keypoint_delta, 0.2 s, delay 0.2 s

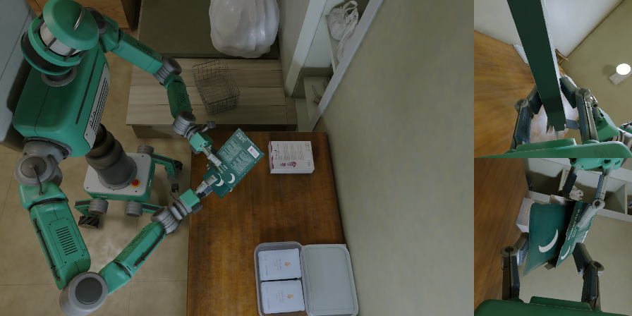R -26 1140 426, 75 4 66, 3 -100 2, 66. L -2 1110 494, 66 0 -75, -43 -82 -38, 23. Base. Camera 1787, 5 91 42, 100 -5 0

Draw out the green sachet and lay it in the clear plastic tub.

R500499500501461500499540498 L500500500503506502496494497 B500500500
